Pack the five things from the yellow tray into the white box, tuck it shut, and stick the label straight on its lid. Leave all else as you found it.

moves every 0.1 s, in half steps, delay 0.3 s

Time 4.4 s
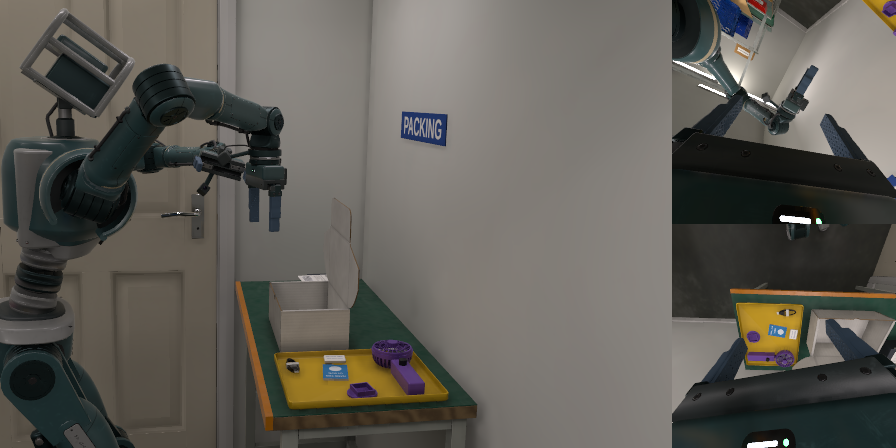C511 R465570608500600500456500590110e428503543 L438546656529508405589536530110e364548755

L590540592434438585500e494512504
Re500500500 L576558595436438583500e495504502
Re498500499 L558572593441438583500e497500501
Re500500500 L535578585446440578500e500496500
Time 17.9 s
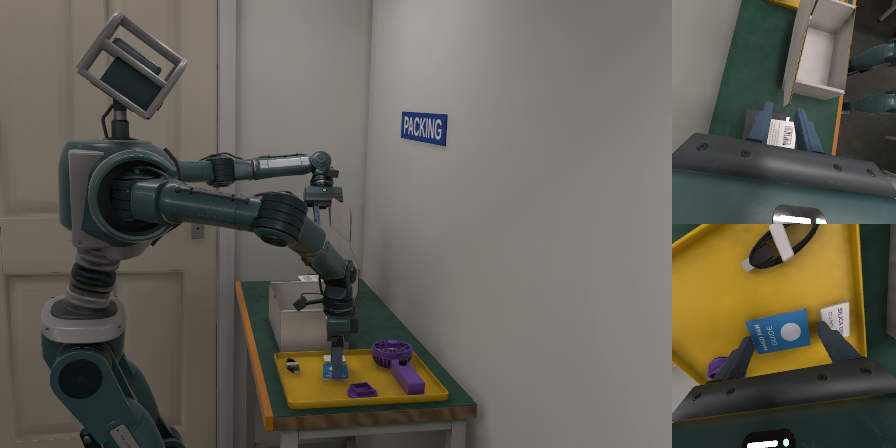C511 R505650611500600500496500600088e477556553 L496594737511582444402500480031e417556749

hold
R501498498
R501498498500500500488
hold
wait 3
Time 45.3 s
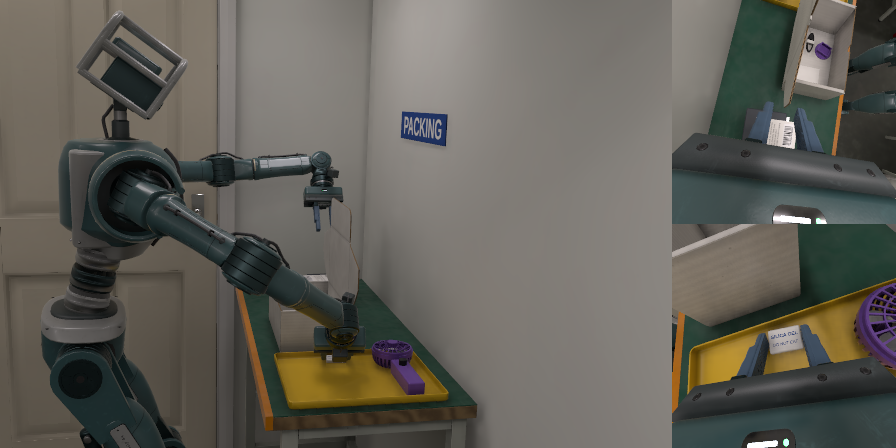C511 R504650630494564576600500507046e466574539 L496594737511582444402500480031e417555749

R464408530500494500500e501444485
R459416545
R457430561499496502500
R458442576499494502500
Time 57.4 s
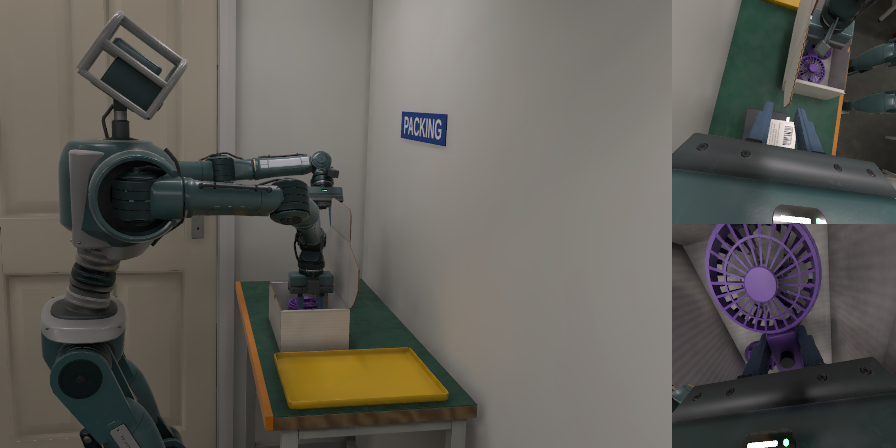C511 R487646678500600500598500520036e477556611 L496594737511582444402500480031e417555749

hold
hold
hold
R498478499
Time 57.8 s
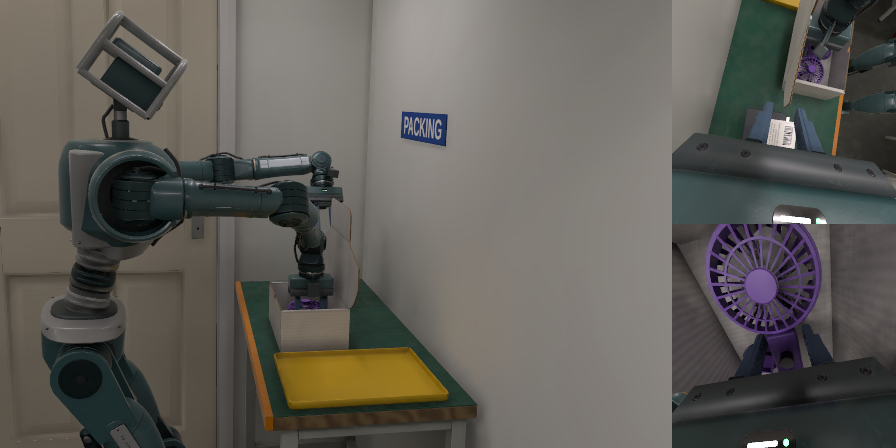C511 R488647678500600500598500520050e477557611 L496594737511582444402500480031e417555749

R497452497
R495428483504500501500
R495414466510500501500
R497412448512500502500
R499418438512500502500
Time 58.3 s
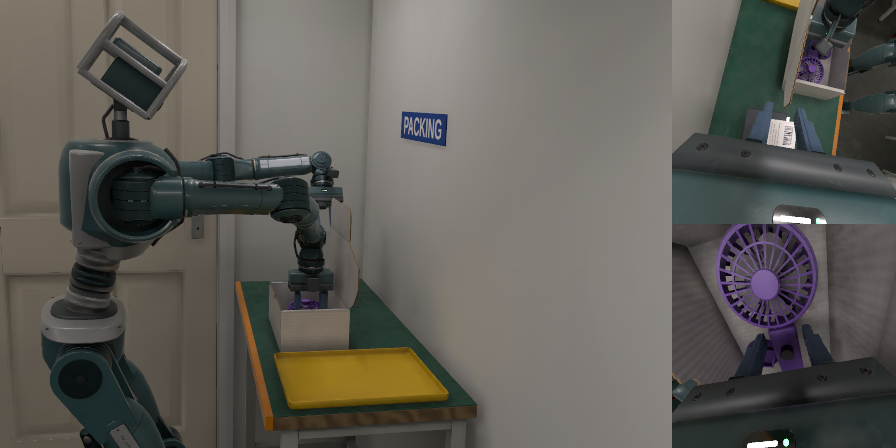C511 R487642677500600500598500520050e478554610 L496594737511582444402500480031e417555749

R502424430511500504500
R507426428511500504480
R514428426511500504500e490464397
R519428428512500502500e483468400
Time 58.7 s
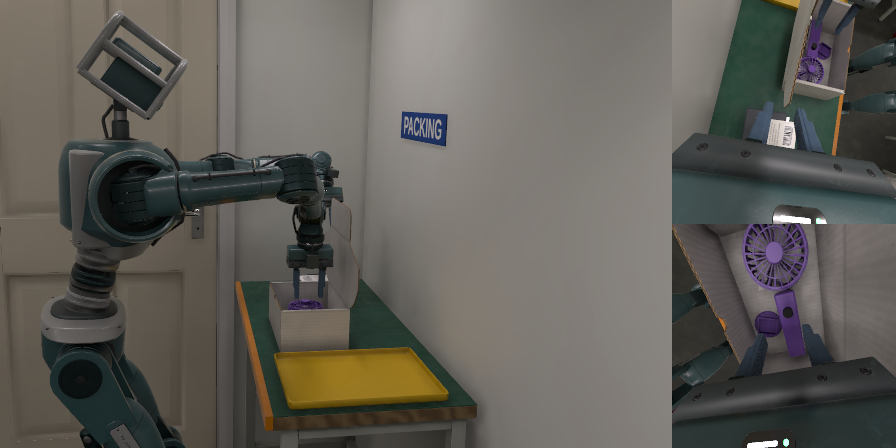C511 R487624667499600508598499520050e481541592 L496594737511582444402500480031e417556749

R526426433512500502500
R532428435511500504500
R543430439511500504500
R556436446512498502500
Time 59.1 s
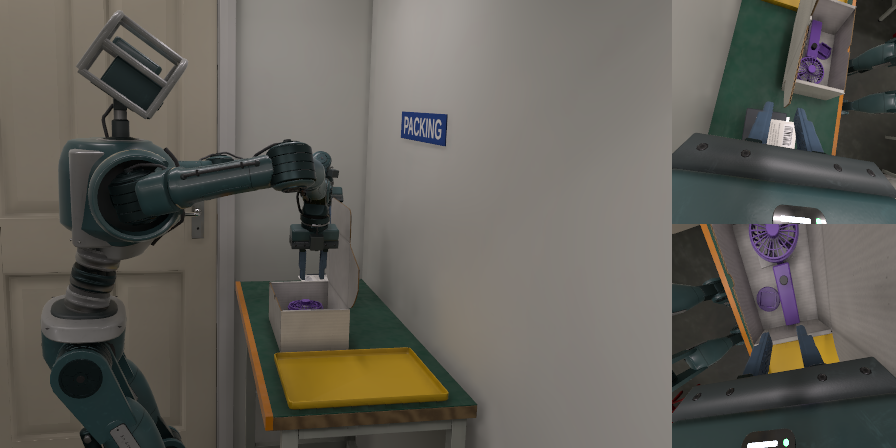C511 R490607651497598518598499520031e480533570 L496593737511582444402500480031e417555749

R571454455512498502500
R580474465509500503500
R571496479508502503500
R550510490506500500500
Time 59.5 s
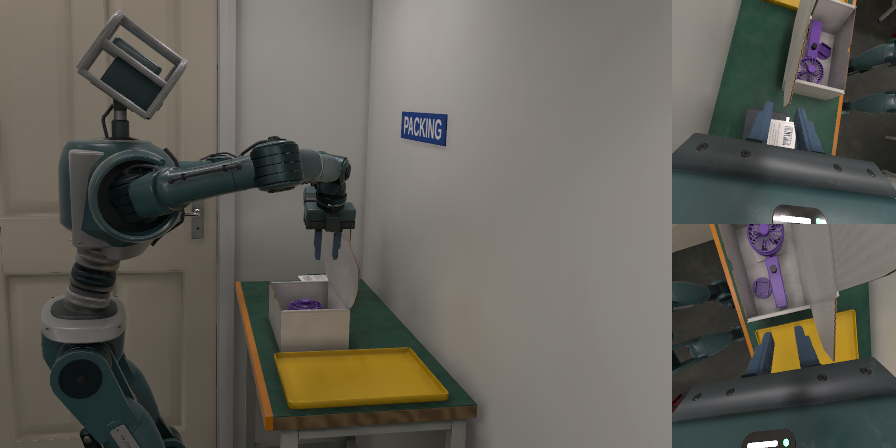C511 R499592638495596527598500520030e475532553 L496593737511582444402500480031e417555749

R527510497
hold
hold
hold
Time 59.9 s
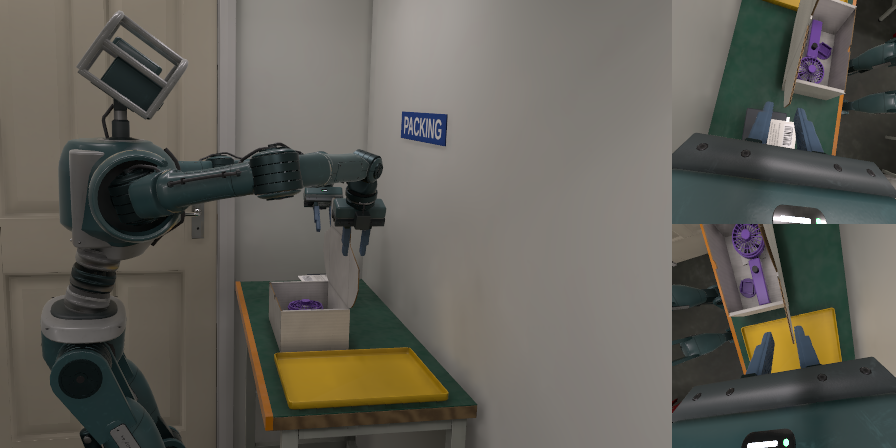C511 R514589633493594533598500520030e475536552 L496594737511582444402500480031e417555749

R505514504 L498510487
R508528507e505504510 L497520473
R504540512 L500532470
R499540515 L501536473
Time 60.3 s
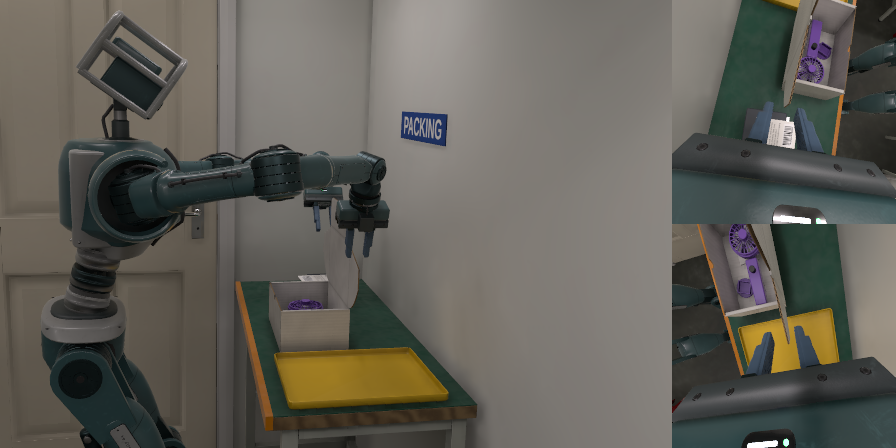C511 R515590633493594533598500520030e476536553 L496594737511582444402500480031e417555749

R498534512 L503528480
R499522508 L503518486
L503508492
R499502502 L501504498
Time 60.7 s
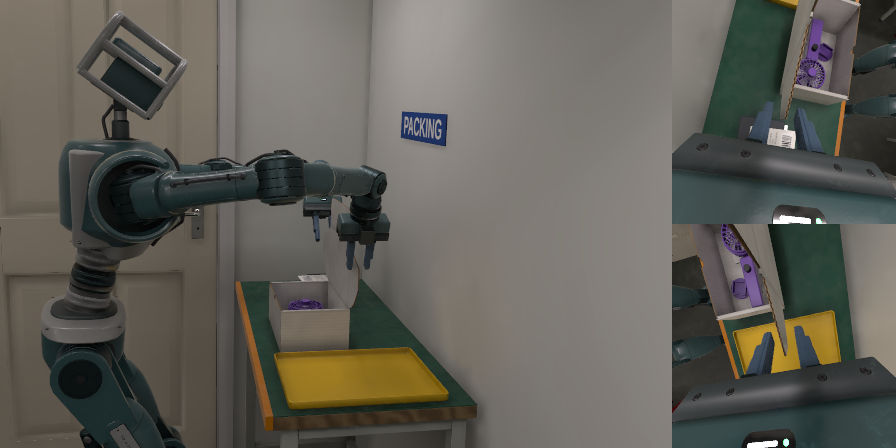C511 R516599636493594533598500520030e477538555 L496601730511582444402499480031e416559750

hold
R500500500502500501470 L499500502500500500470
hold
hold
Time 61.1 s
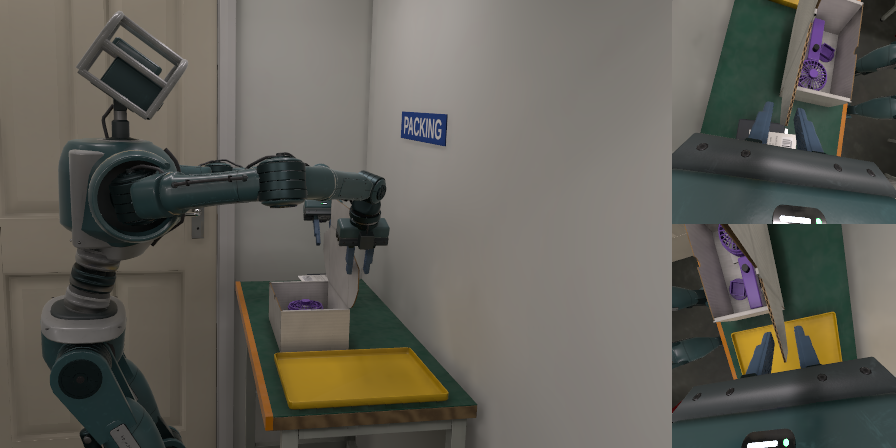C511 R516601636493594533598500520030e477539556 L496602729511582444402500480031e416561750

hold
hold
hold
R500500500498502499500 L498500499500498500500
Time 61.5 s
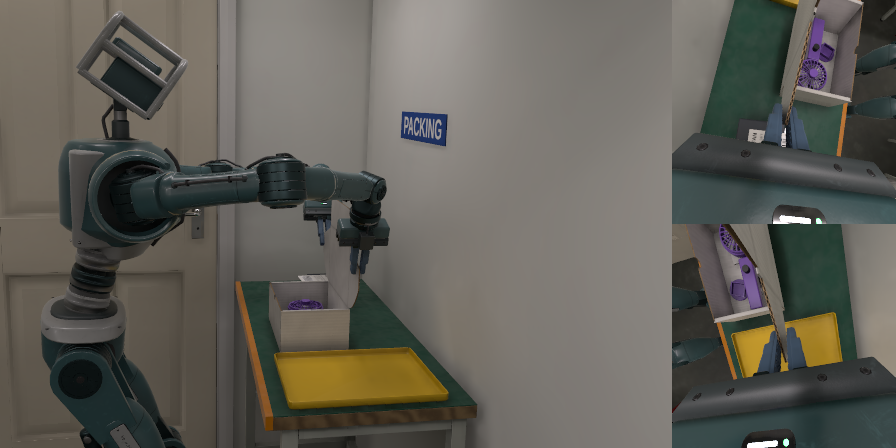C511 R516601636493594534598500520010e477540556 L496602729511582444402500480007e416561750

R498500499498510499500 L494500498500492500500
R492500499499518497500 L491500497500484500500
R485500499499526497500 L483500494500476500500
R483500500498532499500 L479500493500468500500
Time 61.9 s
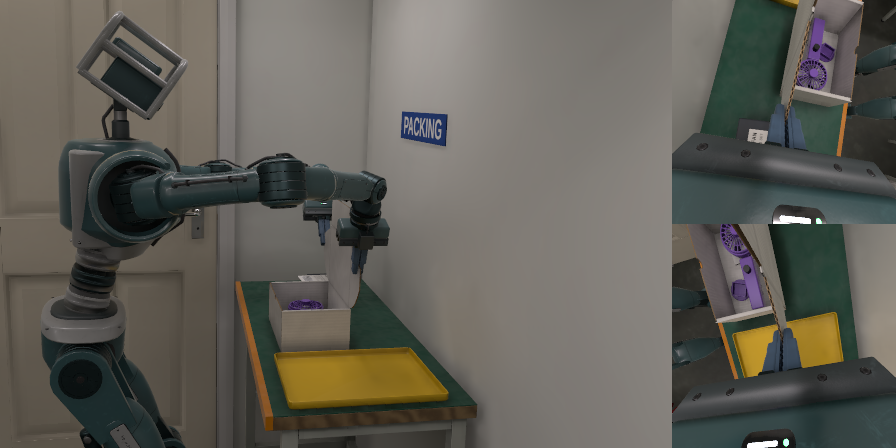C511 R516600636493594534598501519002e477540556 L496602729512582444402500479002e415561750

R481500500500536500500 L478498490500464500500
R480500501500538500500 L479498488499464502500
R480500503499538502500 L479498486499464502500
R481500506499536502500e496476501 L479498486499462502500e454490522
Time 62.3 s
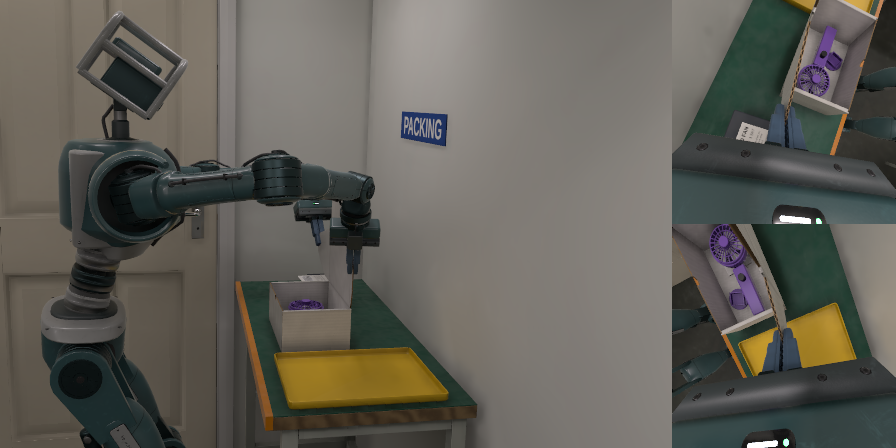C511 R513600636500594535600500501002e476538552 L493602728522582447407500462002e406562757

R481500506497536501500 L480500484500464500500e460484517
R480500508497538501500 L483498483500464500500e466488513
R480502508499538502500 L485498482500464500500
R481502510499536502500 L486498480500464500500
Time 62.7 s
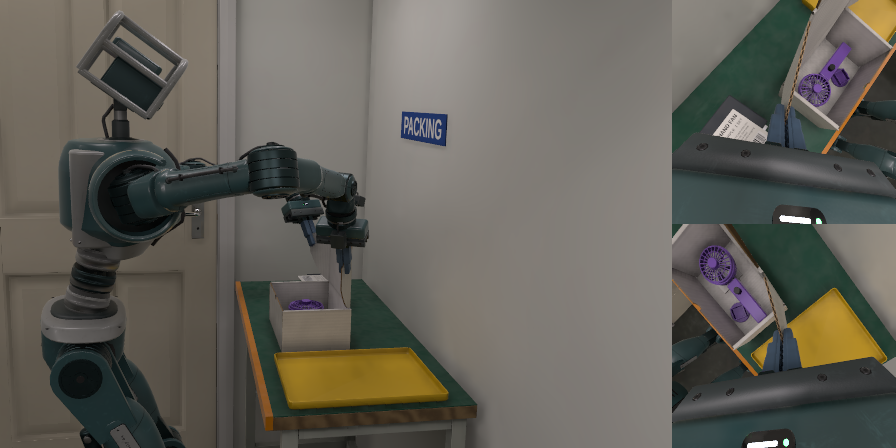C511 R508600637510594533596500470002e474534550 L488602725537582456424500435002e395561762

R483500513497536501500 L486498480500464500500
R483502513497536501500 L488498479500464500500
R483502513499536502500 L489498477500464500500
R485502514499536502500 L491498478500464500500
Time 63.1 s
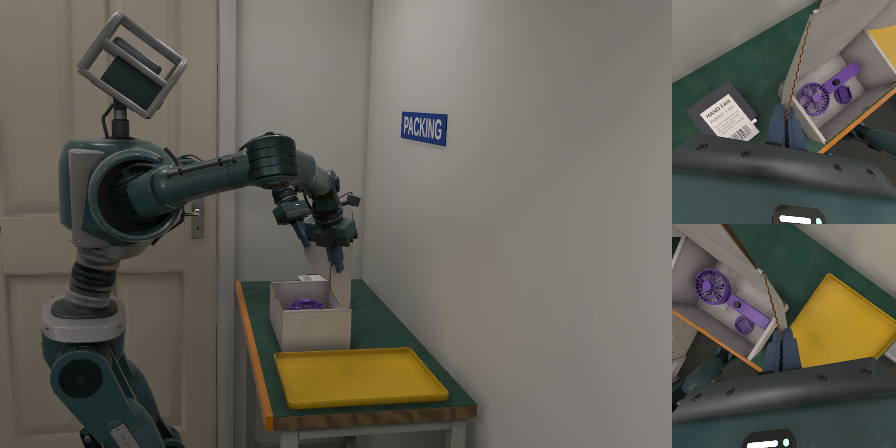C511 R504600639519594529583500445002e474530552 L484602721548582469445500416002e388559764

R484502515498536499500 L492500476499464497500
R482504515499536497500 L490502475499466496500
R482506515501536496500 L490502475500466494500
R484506515501536496500 L492502474500464494500e526502492
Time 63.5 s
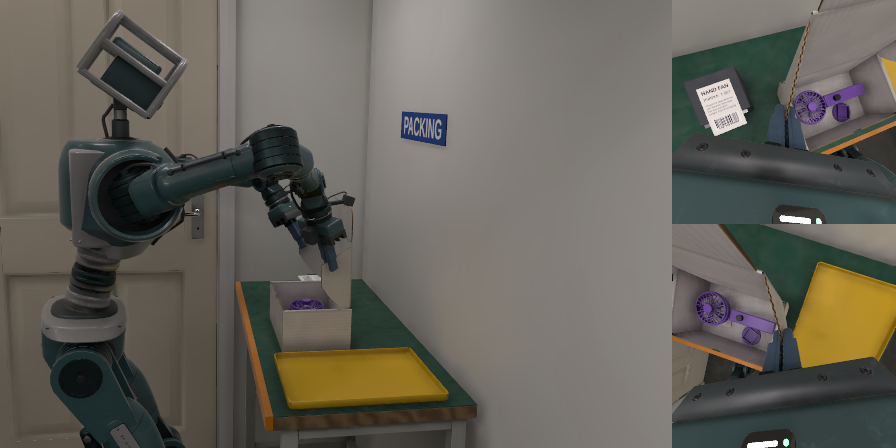C511 R501600641526594524567500426002e475527557 L482602717554582482467500406002e387558765

R486506516501536496500 L497504473498464493500
R488506517501534496500e505488546 L496504475498466493500
R484510515503534491500e504488548 L494508475498468489500
R480514514505532485500e504494548 L490512475500470483500
